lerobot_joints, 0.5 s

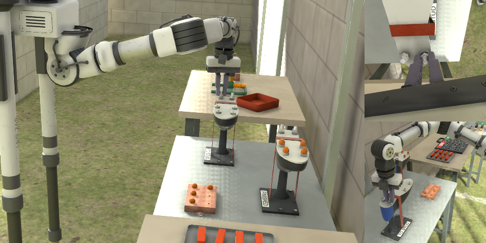R joints 12 109 -94 94 108 -85 -21, 675 316 914, 1 0 -100, -98 -20 -1, 13. Torso joints 564. Base. Camera 694 -1419 1390, -8 94 -32, 99 10 5
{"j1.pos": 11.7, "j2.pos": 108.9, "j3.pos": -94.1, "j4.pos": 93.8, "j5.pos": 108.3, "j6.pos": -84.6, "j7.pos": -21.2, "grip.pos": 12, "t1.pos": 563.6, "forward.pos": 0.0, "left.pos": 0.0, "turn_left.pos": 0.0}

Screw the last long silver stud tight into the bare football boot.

{"j1.pos": 11.7, "j2.pos": 109.0, "j3.pos": -94.4, "j4.pos": 93.5, "j5.pos": 108.9, "j6.pos": -84.4, "j7.pos": 47.1, "grip.pos": 0, "t1.pos": 563.5, "forward.pos": 0.0, "left.pos": -0.2, "turn_left.pos": 0.0}
